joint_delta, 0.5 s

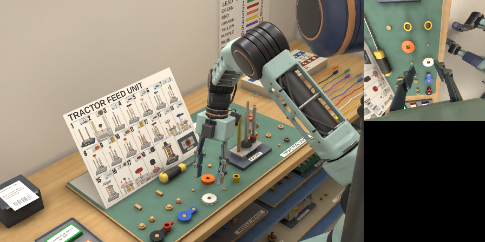R joints -34 44 -34 96 41 61 35, 506 145 889, -15 20 -97, -81 -59 1, 61. Torso joints 353. Base. Camera -520 593 1748, 81 -29 -52, -36 -93 -4

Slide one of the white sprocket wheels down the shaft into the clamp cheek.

R503505523540520462468500
